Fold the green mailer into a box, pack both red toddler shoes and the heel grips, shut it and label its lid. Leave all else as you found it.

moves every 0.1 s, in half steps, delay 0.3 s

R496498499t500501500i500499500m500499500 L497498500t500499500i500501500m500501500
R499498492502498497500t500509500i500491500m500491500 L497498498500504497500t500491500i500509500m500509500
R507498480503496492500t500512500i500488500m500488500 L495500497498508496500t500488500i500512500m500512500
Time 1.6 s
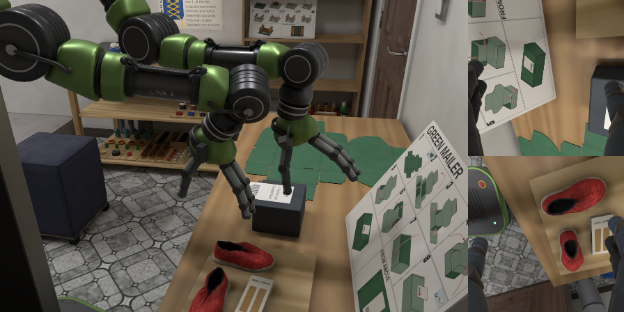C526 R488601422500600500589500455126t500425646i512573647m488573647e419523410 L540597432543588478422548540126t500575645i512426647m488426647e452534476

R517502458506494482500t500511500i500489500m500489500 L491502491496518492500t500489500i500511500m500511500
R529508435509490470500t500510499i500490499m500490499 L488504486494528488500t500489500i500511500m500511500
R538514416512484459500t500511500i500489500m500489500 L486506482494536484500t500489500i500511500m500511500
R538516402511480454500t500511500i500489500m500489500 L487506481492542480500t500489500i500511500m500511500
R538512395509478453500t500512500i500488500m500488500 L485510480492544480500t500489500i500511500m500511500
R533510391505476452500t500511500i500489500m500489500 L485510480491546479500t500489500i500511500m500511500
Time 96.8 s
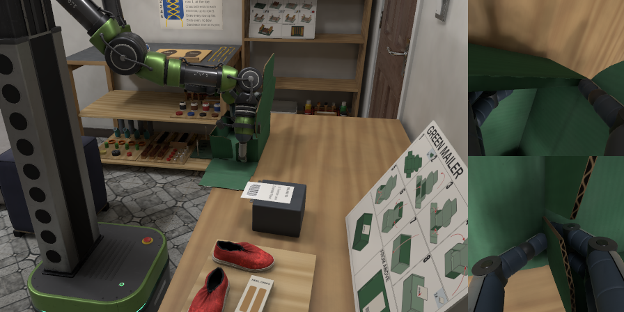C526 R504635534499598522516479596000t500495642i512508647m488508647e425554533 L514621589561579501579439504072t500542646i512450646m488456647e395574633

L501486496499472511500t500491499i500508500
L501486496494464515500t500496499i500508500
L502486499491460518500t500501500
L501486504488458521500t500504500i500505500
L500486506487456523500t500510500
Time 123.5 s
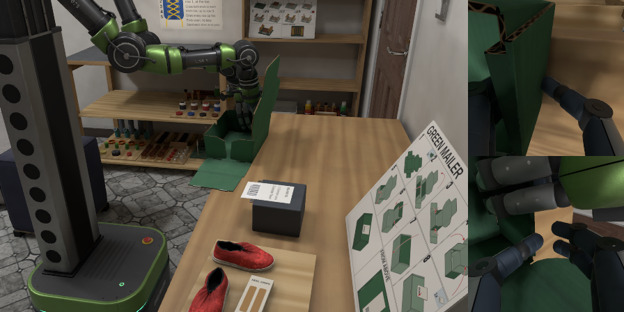C526 R518613588526568569508428569008t500489644i512514647m488515647e422555542 L509631594518595475527520594005t500502644i512480644m488479646e416568626

R490540489t500462507 Lt500495498m500505499
R490540489496500499500t500461507
R490540489t500459507
Rt500458507 Lt500494498i500507498m500506498
hold
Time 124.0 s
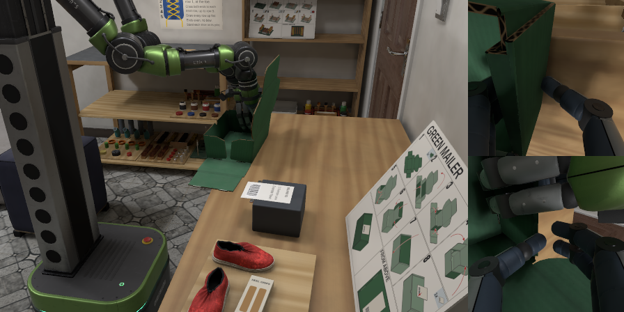C526 R518614588527568568507428569005t500493642i512514647m488515647e421556542 L509631594518595475527520594005t500502644i512480644m488479647e416568625

hold
Lm500507499
Li500508497m500507498
hold
hold
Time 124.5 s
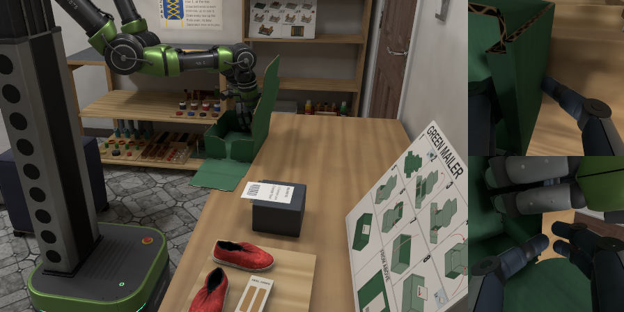C526 R518614587528568568506428569003t500495641i512514647m488515647e420556542 L509631594518595475527520594005t500502645i512480645m488479647e416568626

R489536493499500503500
R489540491
R489542491501500502500
R488546489
R488548489501500502500
R488548489
hold
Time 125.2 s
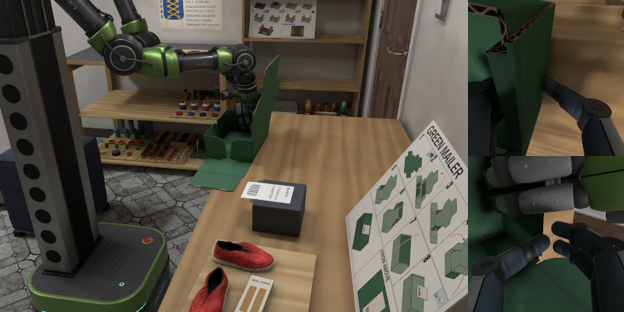C526 R518615587528566569505427568001t500496640i512514647m488515647e420557541 L509631594518595475527520594005t500502645i512480645m488479647e416568625

hold
hold
Rt500503500
Rt500525497i500490498m500495499
Rt500527496i500488497m500494498
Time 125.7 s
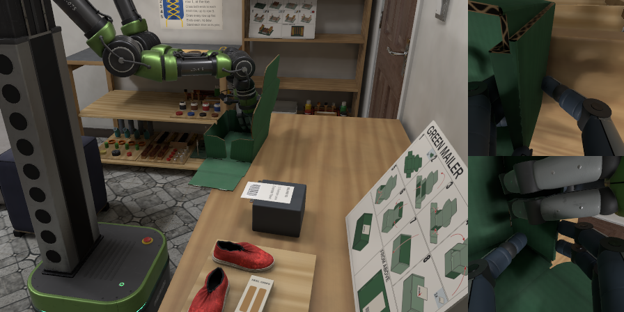C526 R518619585528566570506426567047t500457650i512523648m488519647e419557541 L509631594518595475527520594005t500502645i512481644m488480647e416569626

Rt500516496i500486496m500493498
Rt500507498i500485496m500492498 Lt500492497i500507498m500505499
Ri500484496
R494516500i500484496m500492499
Ri500483496
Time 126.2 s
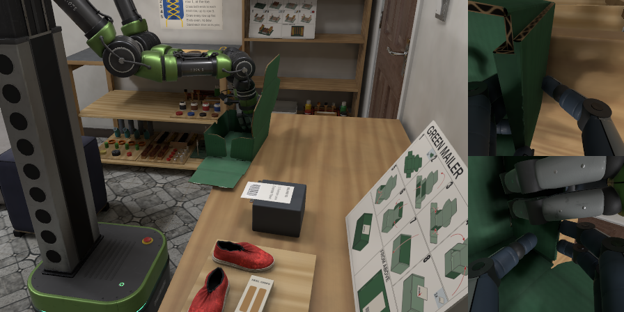C526 R518619585528566570506426567019t500483646i512521647m488518646e419557541 L509631594518595475527520594005t500503645i512481644m488480647e415569626

Ri500483496m500493499
Ri500482495m500493499
Ri500482495
Ri500481494
hold
Ri500480494 Lt500494497i500507498
Lt500495498i500505499m500505499
R494520496i500479493 Lt500496498i500504499
R494520494 Lm500504499
R493520492i500479493m500494500 Lt500497498i500503499
R492522490i500478493 L500500500
Ri500478492 Lt500497499
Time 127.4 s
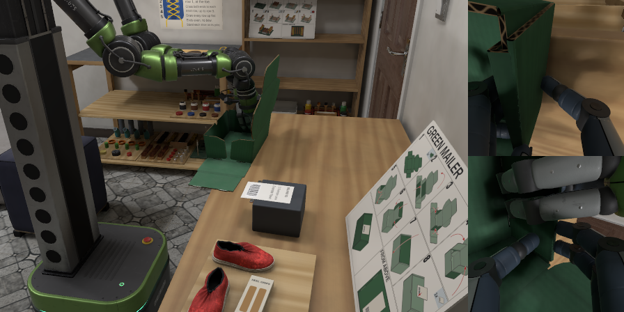C526 R518618586528565570505426567015t500484645i512518647m488514646e419557541 L509631594518595475527520594006t500502646i512480645m488479647e416568626

R492526490i500477491m500494499 Lm500504499
R493528492497500503500i500475491 Lt500497499i500502500
R493530492i500475490m500493498 Lm500503499
R493530492i500474490
R493532492i500473489
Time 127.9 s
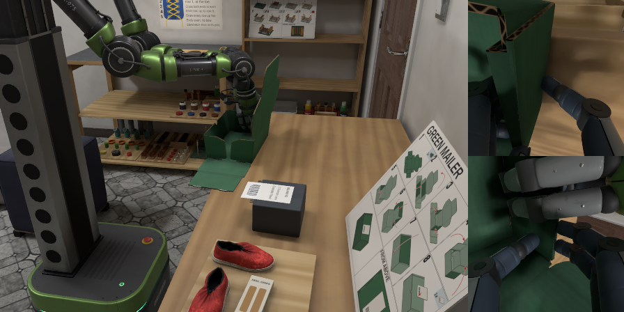C526 R517619585528565570505426567016t500484645i512519648m488515648e419557540 L509631594518595475527520594006t500502646i512479645m488478647e416568626

Ri500471488m500491497
Lt500498499
Ri500469487
Ri500468486m500490497
Rm500489497
